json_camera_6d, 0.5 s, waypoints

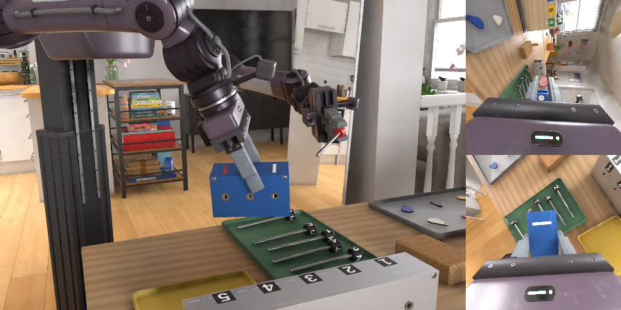R 36 31 683, 45 85 29, -10 37 -92, 53. L 213 -50 869, 16 41 -90, -14 -89 -43, 19. Camera 303, -2 -98 -21
{"right": {"position": [0.036, 0.031, 0.683], "rotation": [0.887, -0.388, -0.252, -0.102, 0.366, -0.925], "gripper": 0.053}, "left": {"position": [0.213, -0.050, 0.869], "rotation": [0.978, -0.193, 0.081, -0.140, -0.890, -0.433], "gripper": 0.019}}

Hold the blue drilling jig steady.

{"right": {"position": [0.118, 0.016, 0.694], "rotation": [0.776, -0.295, -0.557, -0.419, 0.419, -0.805], "gripper": 0.043}, "left": {"position": [0.209, -0.046, 0.859], "rotation": [0.976, -0.204, 0.081, -0.152, -0.895, -0.420], "gripper": 0.000}}
